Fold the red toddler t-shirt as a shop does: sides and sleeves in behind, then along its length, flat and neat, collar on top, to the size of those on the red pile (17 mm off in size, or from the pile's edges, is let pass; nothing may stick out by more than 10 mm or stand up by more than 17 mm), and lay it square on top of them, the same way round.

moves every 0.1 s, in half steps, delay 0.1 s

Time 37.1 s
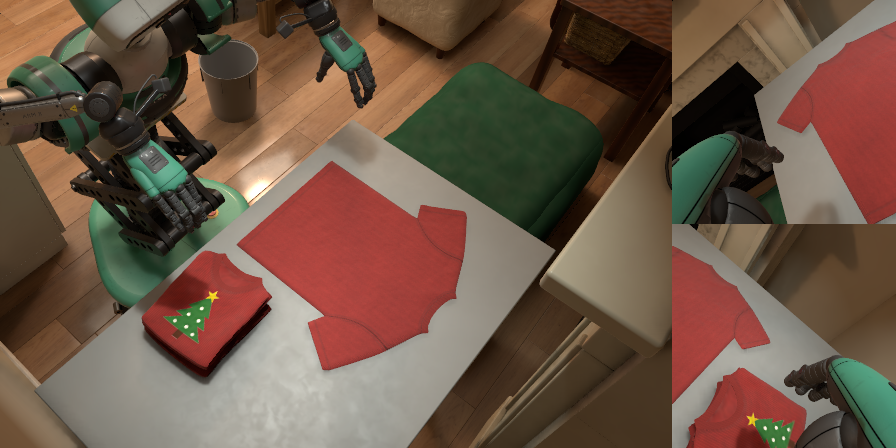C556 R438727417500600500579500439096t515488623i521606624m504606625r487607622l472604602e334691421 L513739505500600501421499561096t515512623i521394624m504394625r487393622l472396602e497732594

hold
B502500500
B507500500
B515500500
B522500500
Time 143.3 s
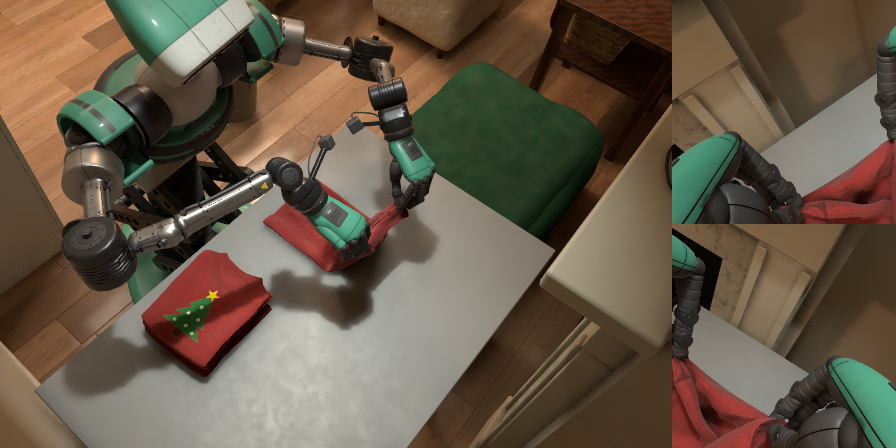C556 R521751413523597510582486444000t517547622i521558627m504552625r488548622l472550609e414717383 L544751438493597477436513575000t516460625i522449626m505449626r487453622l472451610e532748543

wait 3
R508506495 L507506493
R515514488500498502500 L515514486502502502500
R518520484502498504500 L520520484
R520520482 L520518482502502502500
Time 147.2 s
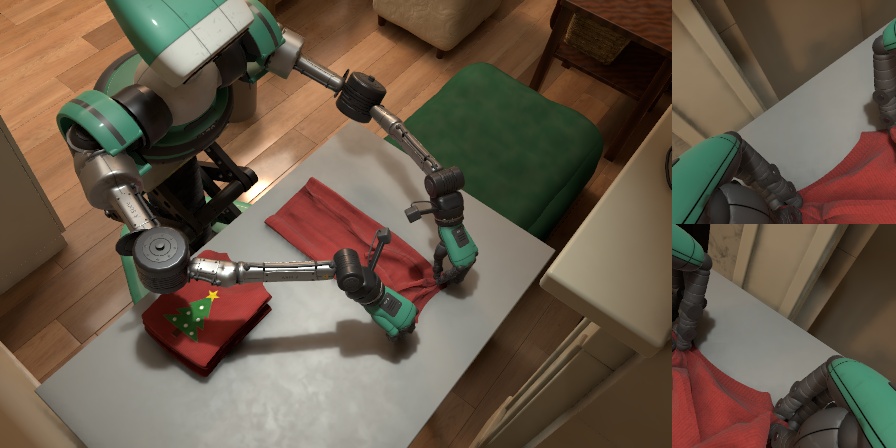C556 R545788390510598519585502447000t517547622i521558627m504553625r488548622l472550609e434735391 L570788415482598488439498579000t516460625i522449626m505449626r487453622l472451610e526754516

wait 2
Rt499509496 Lt504463480
R502500498t499501499i499493497m500502500r499506500l499505501 L502500500t502476489i498512495m499503497r499494500l499495500
R504500496t498487502i500504499m500511501r499514501l499513501 L504500498t500499497i499494499m499490499r499485500l498485501
R504500496t498479502i500513499m500515500r500518501l501516500 L506500495t499514500i500484500m499482501r500482500l500480500
R503498494t498479502i500512499m500513500r501512500l501513499 L505500493t500517500i499482499m500484500r501488500
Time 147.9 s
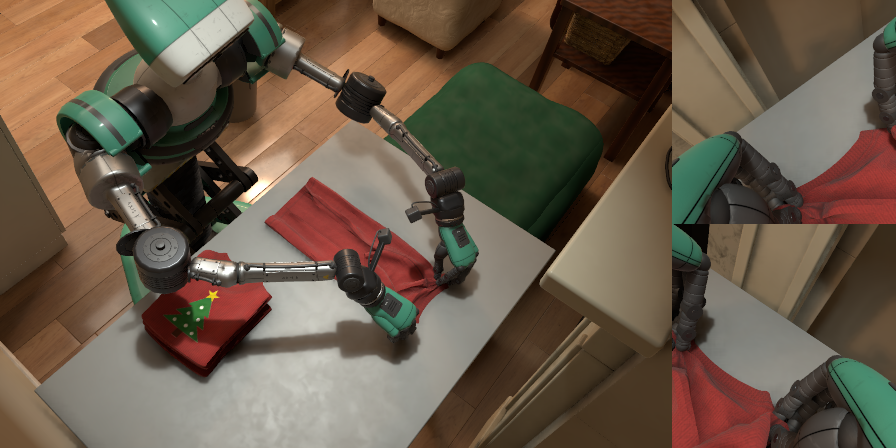C556 R546789390510598519585502447004t516540623i521559626m504559625r487557622l471559610e435735391 L570789415482598488438498579000t515460623i522446626m504444625r487443622l470441610e526753515

R503498494t499488501i500507500r501508499l501506499 L505498493t500516501i499486499m500490500r501491500
R503498494r500504499l500506499 L503498494t500506500i499495499m500497499l501496499
R504500496 L506498495i499500500r500496500
R504500498l500503500
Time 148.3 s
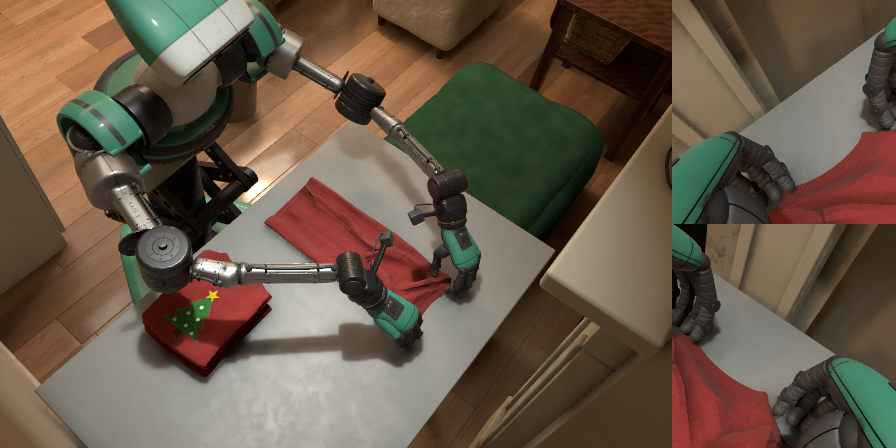C556 R547788388510598519585502447030t515524625i521569626m504569625r488568622l472570609e436735392 L571789414482598488438498579030t515476624i521430625m504431625r488432622l472429609e525752513

R504500498t500501500r500501500 L504500498
R502500498 L502502498t500498500i500499500r500502500l500502500
L500502498t500494499i500501500m500501500r500504500l500505500
R500502500 Lt500490498i500503499m500502500r500504500
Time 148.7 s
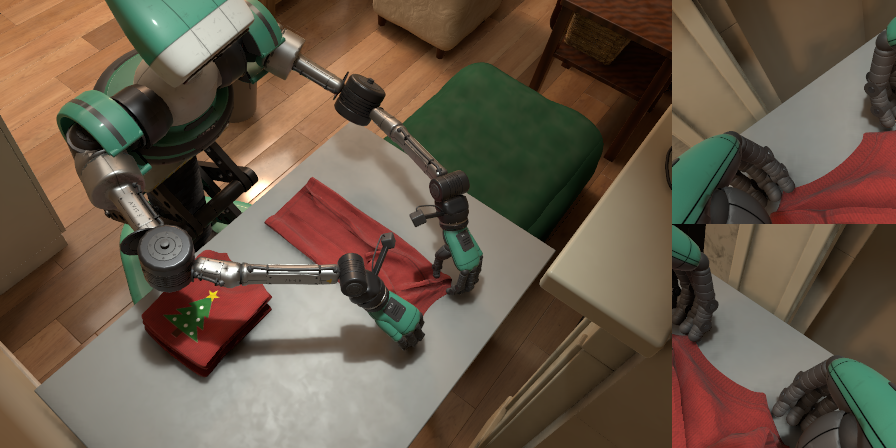C556 R547789388510598519585502447029t515525625i521569626m504569625r487570622l472571609e436736392 L572789413482598488438498579029t515475624i521431625m504431625r487432622l472429609e525752512

R500502502 L498502500t501490498i500504499
R500502502 L500502500t500494499m500502500r500502500
L500502500t500499500i500501500m500501500l500501500
Lt499503501i500499501r500502500l500502500
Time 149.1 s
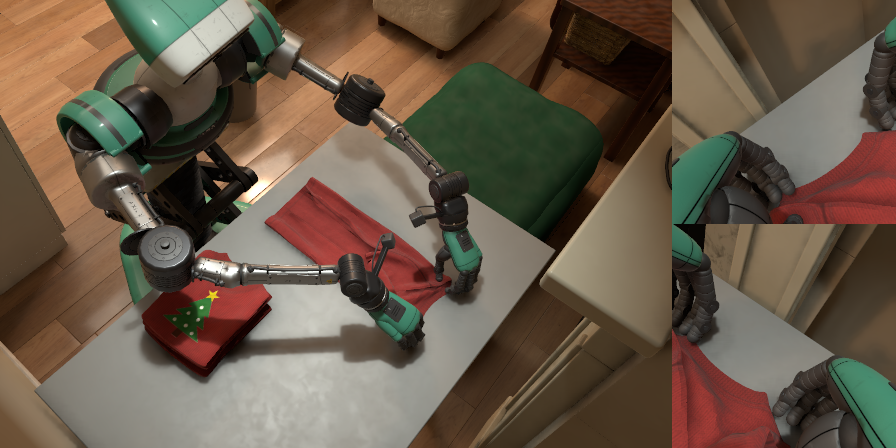C556 R547789388510598519585502447029t515525625i521569626m504569625r487570622l472571609e436736392 L572789413482598488439498579017t516466622i521434624m504433625r488435622l472433609e525752512

Lr500502500
R500500500 Lt500503501
Lt500503501r500502500l500501500
R500496500 L500498500
R500480500 L500480500
R500462500 L500460500l500501500
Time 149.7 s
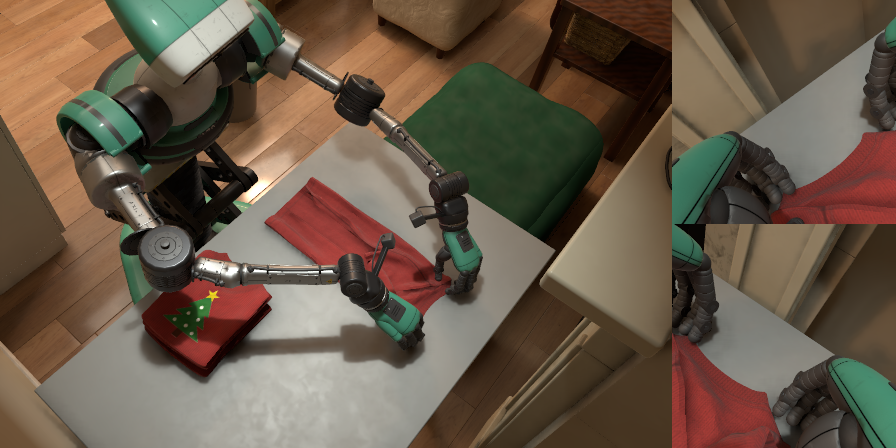C556 R547788388510598519585502447029t515525625i521569626m504569625r488569622l472571609e436735392 L572788413482598488438498579021t515470624i521433625m504433625r488438622l472436609e525752512

R498450500 L498446500500502500500
R498450502498498500500 L498446502500504498500t500505500i500498500m500498500r500492500l500493500
R496452502496490500500 L496444502500510496500
R492450505494484501500 L495444509501516494500r500494500
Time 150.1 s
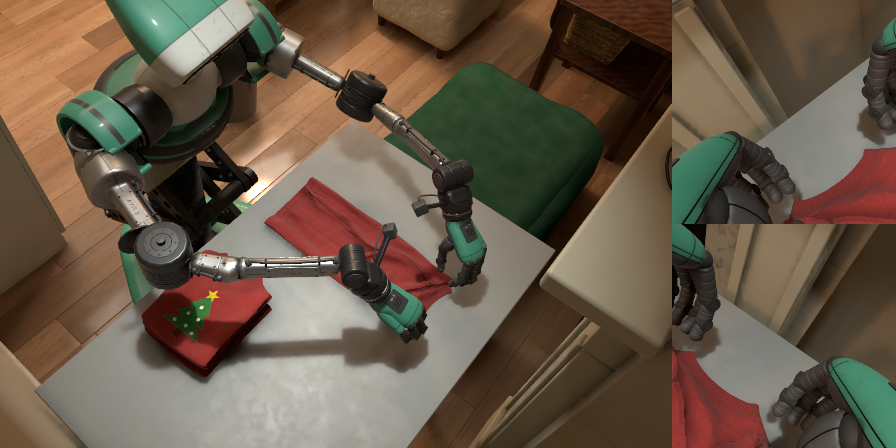C556 R547778388509598518586501450029t515525625i521569626m504569625r488570622l472571609e436732392 L572778414483598489441499581027t515474624i521432625m504432625r488432622l472431609e526748511

R485448508492480499500 L492440517501522492500
R475446513490476499500e474474485 L487440526501524490500
R466446518490476499500 L484440534501524490500
R458450523492476501500 L478442543501522492500
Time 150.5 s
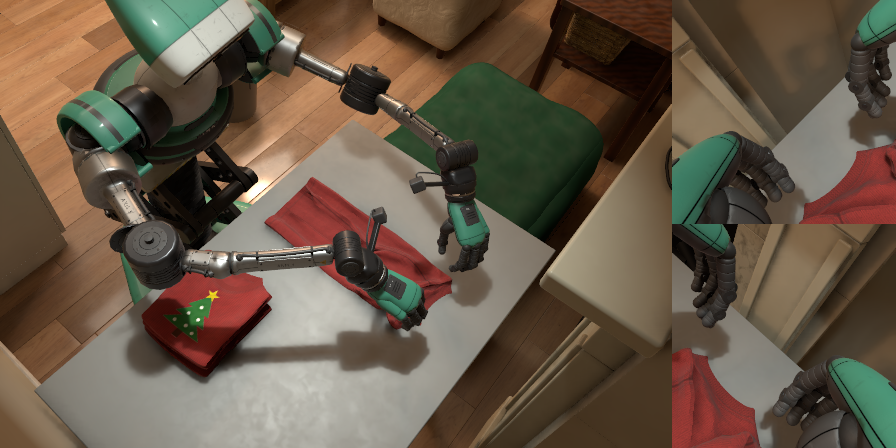C556 R542768390507599513593498464029t515525625i521569626m504569625r488570622l472571609e431727389 L570766418488599492455502589028t515475624i521431625m504431625r488431622l472429609e529745515

R452456525492478501500 L477446549501522492500
R450460525492478501500 L475452551501522492500
R449466528492480501500 L475458551501520494500e513492547
R449470528494482501500 L475462551501518494500
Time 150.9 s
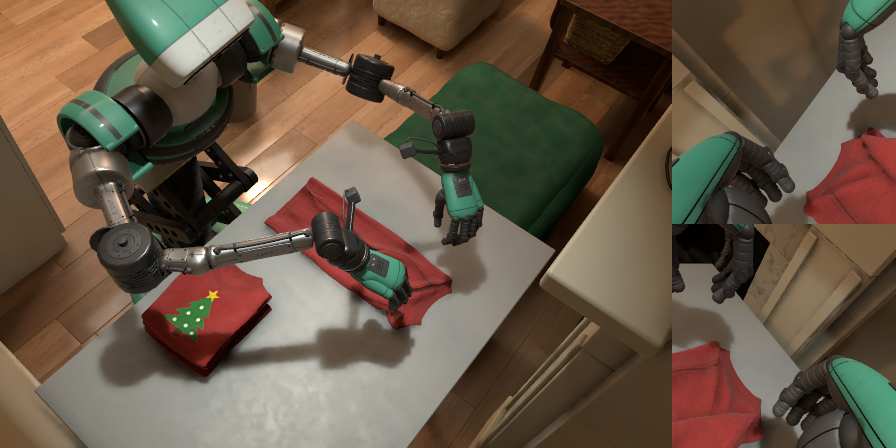C556 R533760395505600508598496478029t515525625i521569626m504569625r488570622l472571609e423724385 L565756428493600494469504595029t515475624i521431625m504431625r488431622l472429609e531744524

R448476526494484501500 L475468551501516494500
R454480523496486500500e461490488 L479474547502514496500
R473490515498490500500 L487486530
R490496505
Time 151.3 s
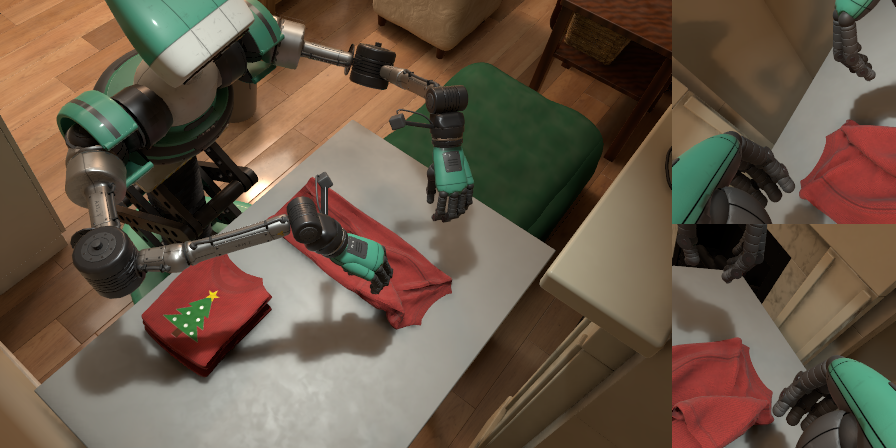C556 R524755400505600505599495488029t515525625i521569626m504569625r488570622l472571609e415723382 L561750437496600495478504597029t515475624i521431625m504431625r488431622l472429609e533743532

R500502500
hold
hold
hold
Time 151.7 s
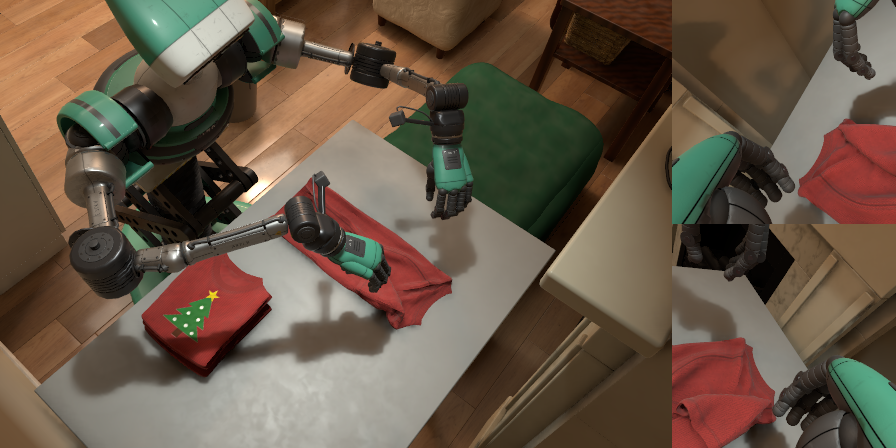C556 R524756400505600505599496488029t515525625i521569626m504569625r488570622l472571609e415723382 L561751437495600495478503597029t515475624i521431625m504431625r488431622l472429609e533743532

hold
L500498500
hold
L498498500
L498498500
hold
R500500500500498498500t500494500i500505500m500505500r500505500l500505500 L496500504
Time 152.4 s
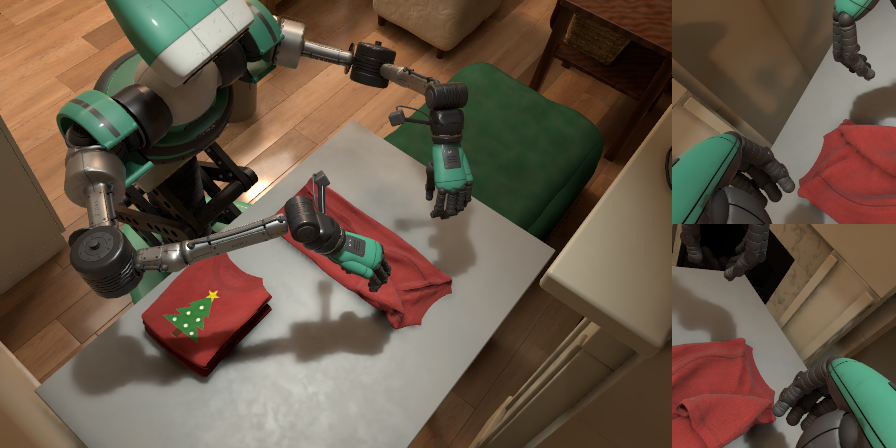C556 R524756400505600505599496488029t515525625i521569626m504569625r488570622l472571609e415723382 L561750437495600495478503597029t515475624i521431625m504431625r488431622l472429609e533743532

R502500500500494496500t500489500i500511500m500511500r500511500l500511500 L491500513500502498500
R504500500499490494500t500484500i500515500m500515500r500513500l500516500 L488500521500504498500
R506500501499488494500t500483500i500517500m500517500r500515500l501514499 L486500524
R506500501499488492500t500482500i500517500m500517500r500517500l501512497 L486502524502504500500
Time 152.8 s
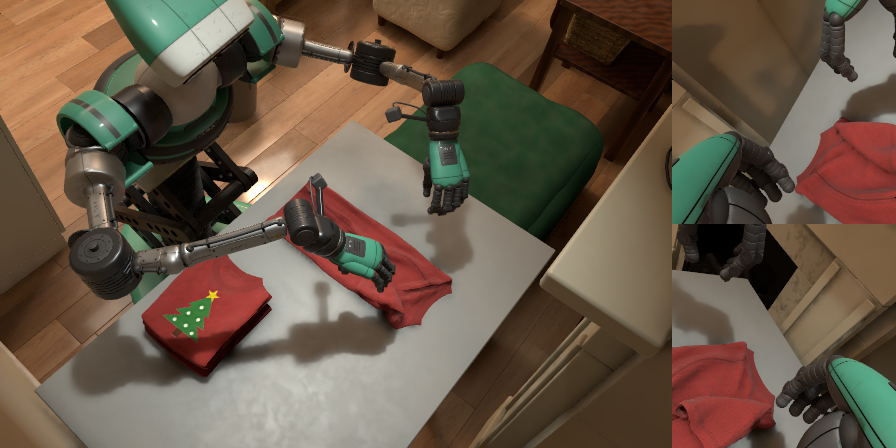C556 R525756400508600505600492495066t515507625i521588626m504588625r487586622l473589609e415724382 L558751441496600495479504598029t515475624i521431625m504431625r488431622l472429609e533744536

R506502501501486492500t501483500i500518499m500517500r500518500l500512496 L487502526502504500500
R504504500501486492500t500484498m500516500r500515500l499512495 L485500528500504500500
R506506499499486492500t500490498i500508499 L483500530500504500500
R506506501499484490500i500504499r500506500l500505497 L483500530502504498500
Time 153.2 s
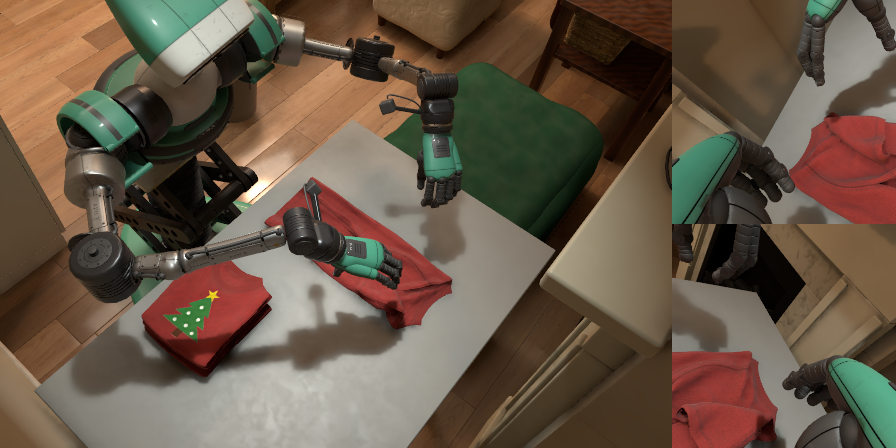C556 R526757400513599506599487504096t515490624i521603625m503605626r487604622l472602604e414727381 L556751446496600496482503598029t515475624i521431625m504431625r488431622l472429609e533746541

R506508501501484490500 L481502532502504498500
R506512501501484490500l500502499 L479502532502506500500
R506512501499482490500 L480502534502506500500
R508514501499482490500 L482502534502506498500
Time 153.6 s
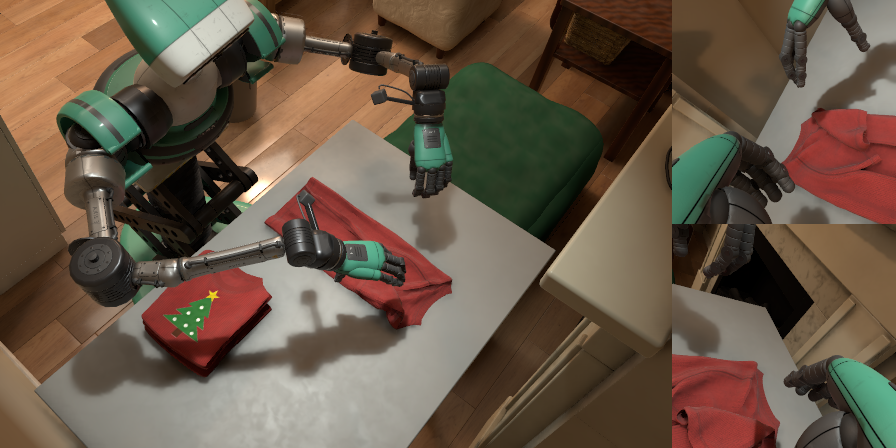C556 R528759400520598508596479518096t515488623i521605624m503606625r487607622l472604603e413730381 L551752454498600497486502599029t515475624i521431625m504431625r488431622l472429609e532747547

R506516501501482490500 L482500534
R506516503501482488500 L482500534502504500500
R506518501501482488500 L480502534502506500500
R506520501499482490500 L481502532
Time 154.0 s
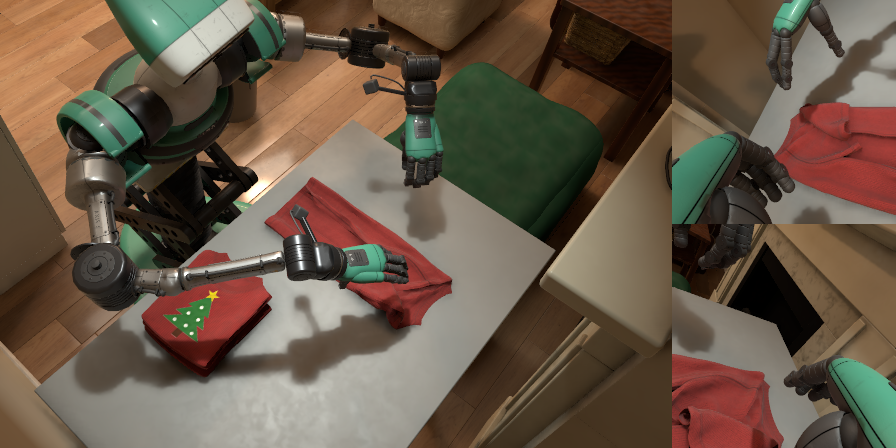C556 R530762400525596511592473528096t515488623i521605624m503606625r487607622l472604602e413735381 L548752460499600498489502599029t515475624i521431625m504431625r488431622l472429609e531747554

R506520503499482490500 L481502530502504500500
R506518503501484490500e504516502 L483500528502504498500
R506520501501486492500 L485502528502506498500
R504522502499490494500 L485502526e493492529
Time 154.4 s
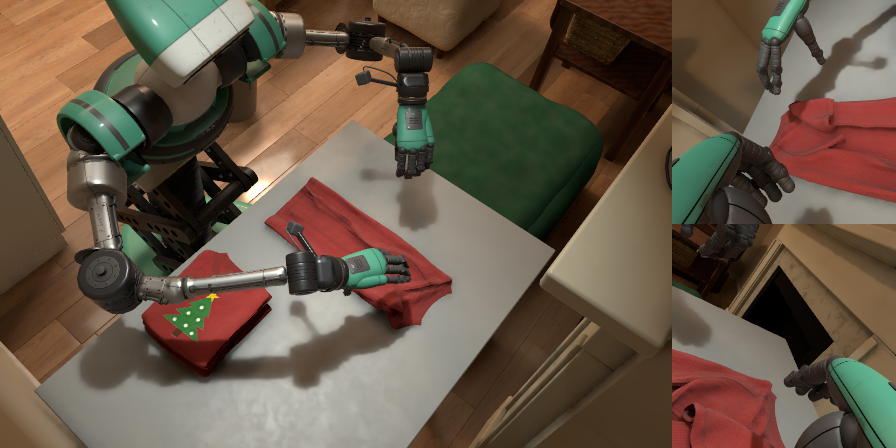C556 R531767401530594514586467539096t515488623i521605624m503606625r487607622l472604602e414739382 L545753466500600499492501600029t515475624i521431625m504431625r488431622l472429609e529748561

R504528504 L486500524502504500500
R505532506 L486500524
R504538504 L488502521500504500500
R504540504 L490500517
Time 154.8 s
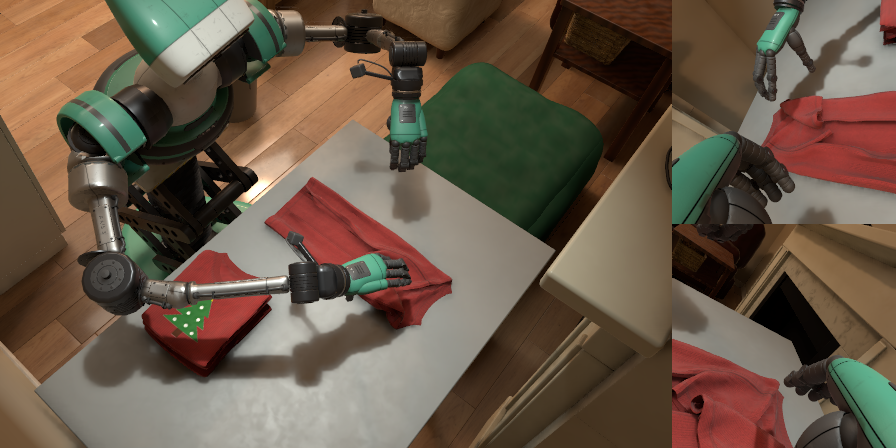C556 R532773402531594514585466541096t515488623i521605624m503606625r487607622l472604602e415743382 L542753470500600499495501600029t515475624i521431625m504431625r488431622l472429609e528746566

R504540504
R509532505 L498500502
R513518507
R517506510
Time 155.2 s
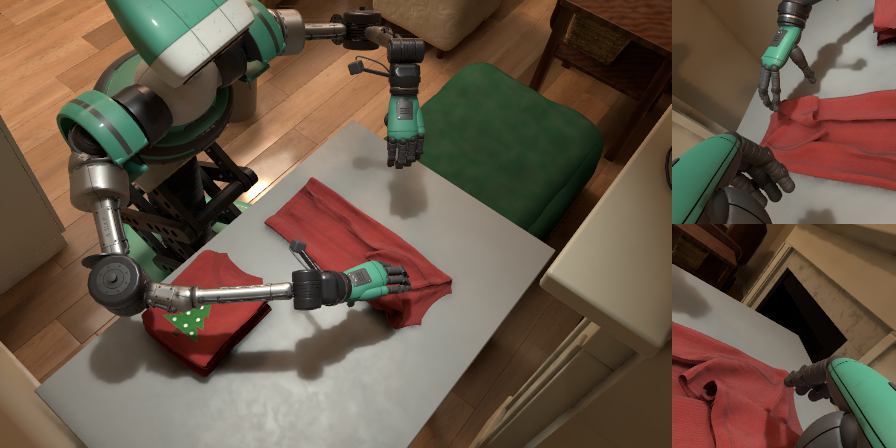C556 R534780403531594514585466541096t515488623i521605624m503606625r487607622l472604602e416746383 L541753471500600499495501600029t515475624i521431625m504431625r488431622l472429609e527746567

R519502512
R521502512500500500500
R524500514
R526498515
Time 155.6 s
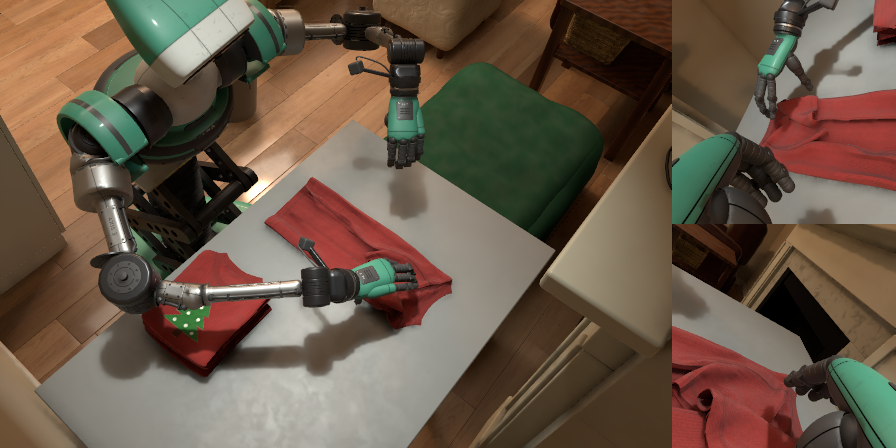C556 R538780405530594515585466541096t515488623i521605624m503606625r487607622l472604602e421746385 L541753471500600499495501600029t515475624i521431625m504431625r488431622l472429609e527746567

R526498515
R526498513e525494509
R524498514e525492511
R526498513e525494511
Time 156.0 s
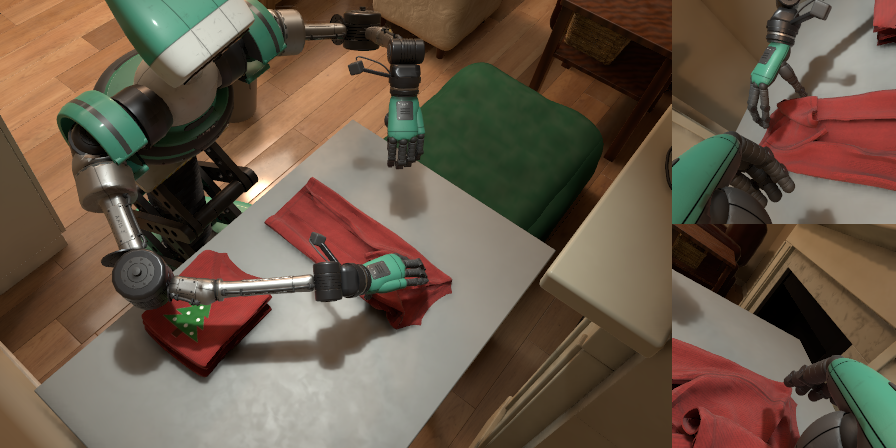C556 R544780408530594515585466541096t515488623i521605624m503606625r487607622l472604602e426745387 L541753471500600499495501600029t515475624i521431625m504431625r488431622l472429609e527746567

R526498515
R524502516
R524500514
R522500514
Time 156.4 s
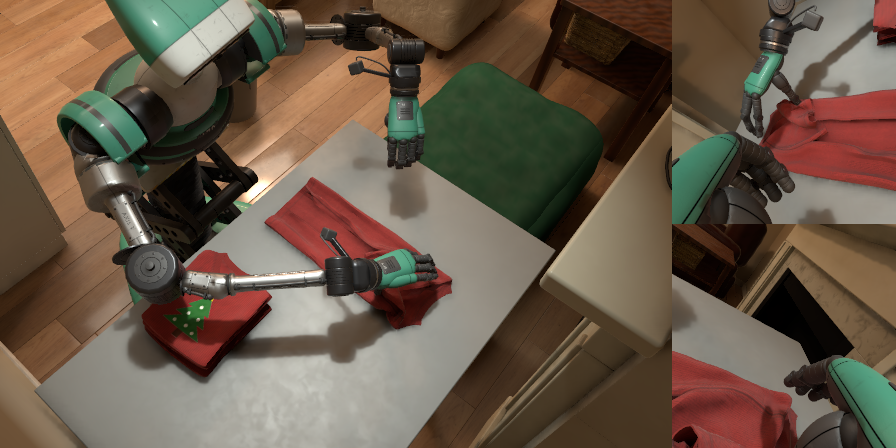C556 R549780411530594515585466541096t515488623i521605624m503606625r487607622l472604602e431745390 L541753471500600499495501600029t515475624i521431625m504431625r488431622l472429609e527746567

R524498516
R524500516
R524500516
R522500514
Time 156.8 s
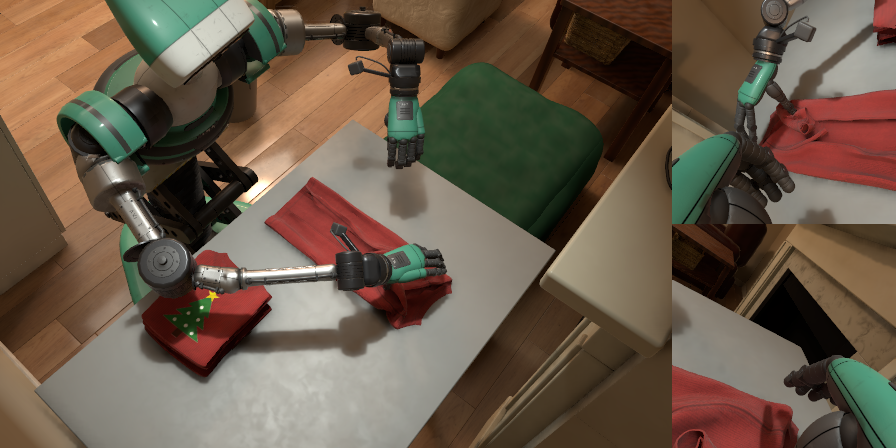C556 R554781414530594515585466541096t515488623i521605624m503606625r487607622l472604602e436745393 L541753471500600499495501600029t515475624i521431625m504431625r488431622l472429609e527746567

R524500514
R524500516
R524500516
R517498512
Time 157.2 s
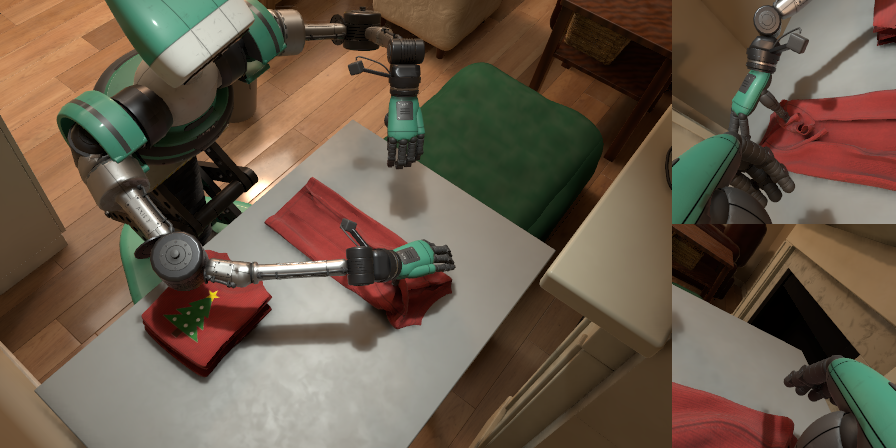C556 R559781417530594515585466541096t515488623i521605624m503606625r487607622l472604602e441745397 L541753471500600499495501600029t515475624i521431625m504431625r488431622l472429609e527746567

hold
hold
hold
hold
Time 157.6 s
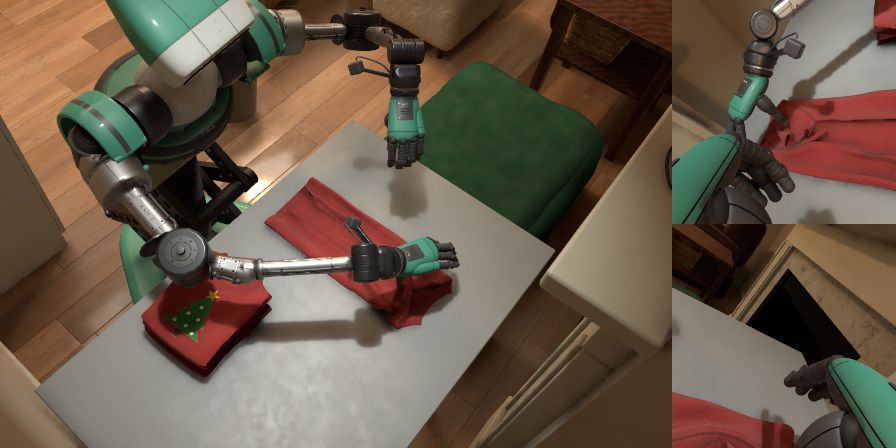C556 R560781418531594514585466541096t515488623i521605624m503606625r487607622l472604602e442745398 L541753471500600499495501600029t515475624i521431625m504431625r488431622l472429609e527746567

hold
R500500500
hold
R500500502
R507500509
R514500517
R516498518
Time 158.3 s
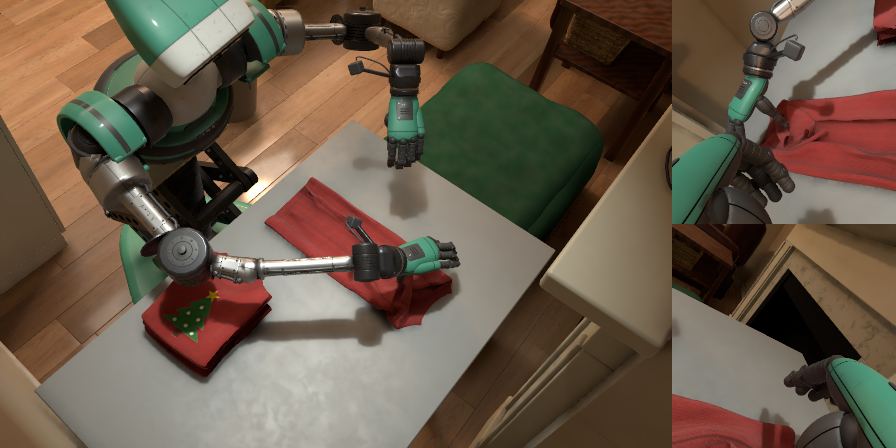C556 R562781420530594515585466541096t515488623i521605624m503606625r487607622l472604602e444745400 L541753471500600499495501600029t515475624i521431625m504431625r488431622l472429609e527746567

R516498516
R516498518502498498500
R516498518
R514500519e516492514
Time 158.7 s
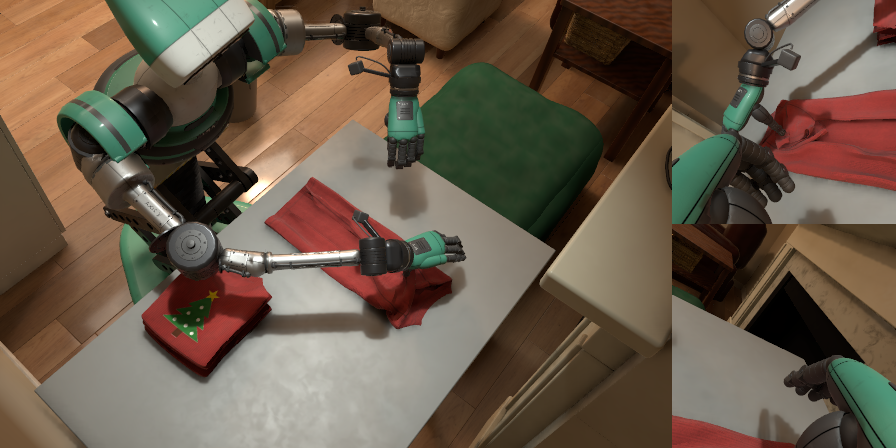C556 R565781423531594516584465541096t515488623i521605624m503606625r487607622l472604602e447745403 L541753471500600499495501600029t515475624i521431625m504431625r488431622l472429609e527746567

R514498517
R512498517
R512500517
R512500517
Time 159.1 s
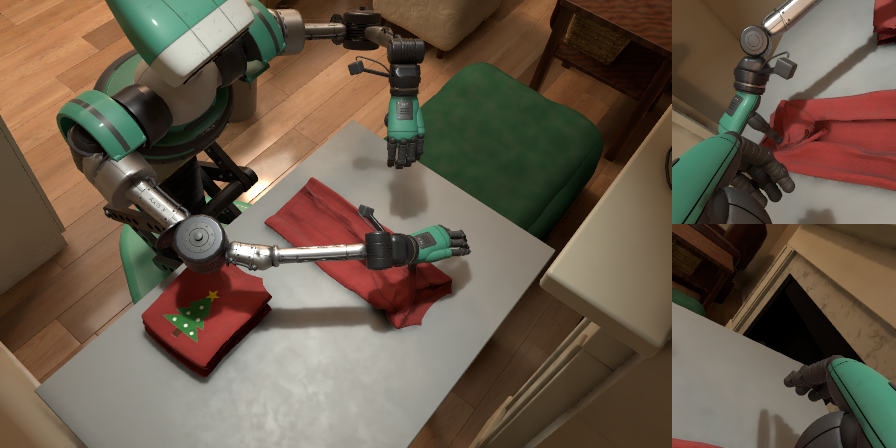C556 R567781427531594516584465541096t515488623i521605624m503606625r487607622l472604602e450744406 L541753471500600499495501600029t515475624i521431625m504431625r488431622l472429609e527746567

R512498515
hold
hold
hold
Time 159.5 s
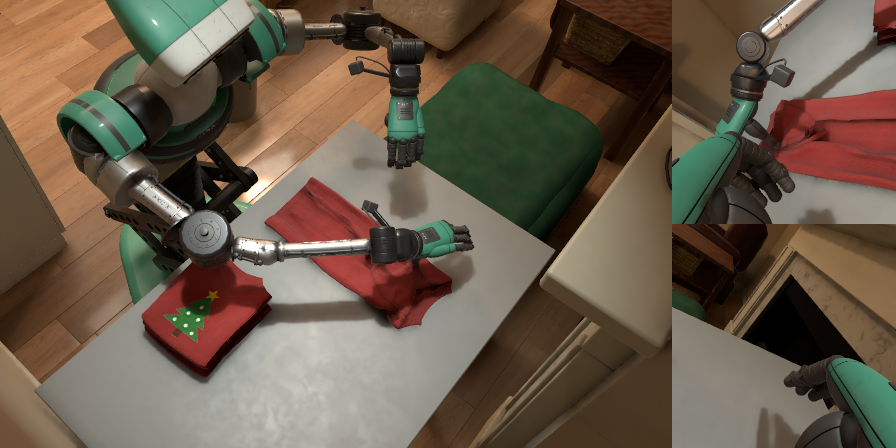C556 R569780429531594515584465541096t515488623i521605624m503606625r487607622l472604602e451744408 L541753472500600499495501600029t515475624i521431625m504431625r488431622l472429609e527746567

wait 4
R500502500
R500506500
R500508500
R500510500
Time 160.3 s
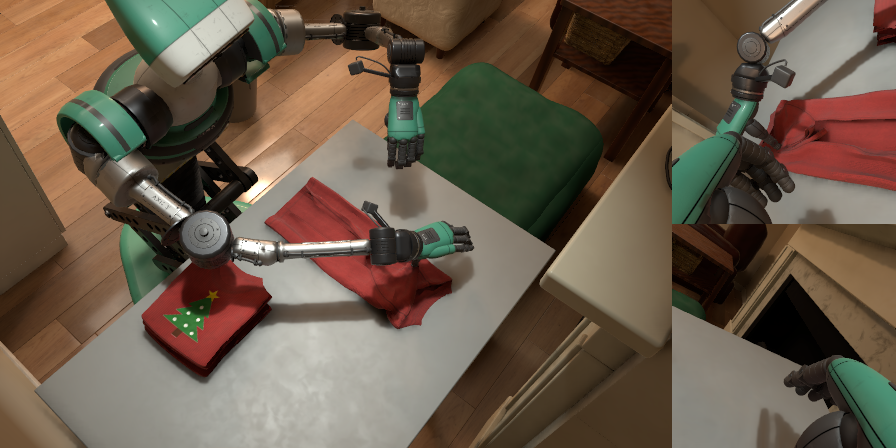C556 R569782428531594515584465541096t515488623i521605624m503606625r487607622l472604602e451744408 L541753471500600499495501600029t515475624i521431625m504431625r488431622l472429609e527746567

R500512500
R500512500
R498510500
R498510500
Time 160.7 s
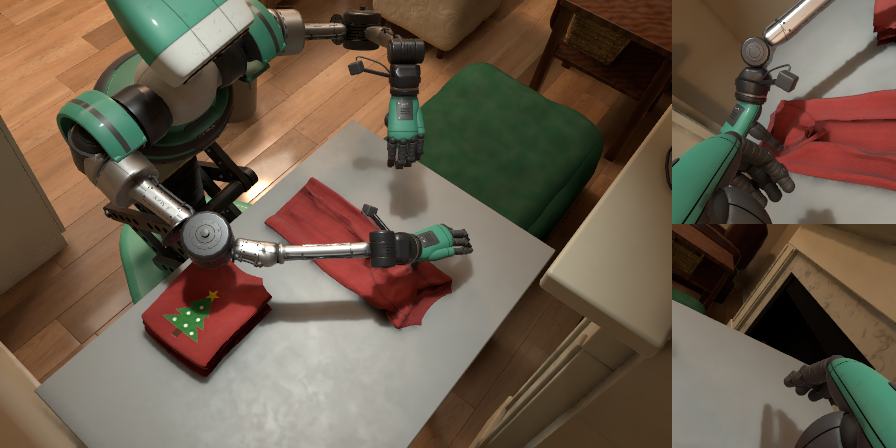C556 R569784428531594516584465541096t515488623i521605624m503606625r487607622l472604602e451746408 L541753471500600499495501600029t515475624i521431625m504431625r488431622l472429609e527746567

R498510500
R500508500
R500498500
R500498500t501499500
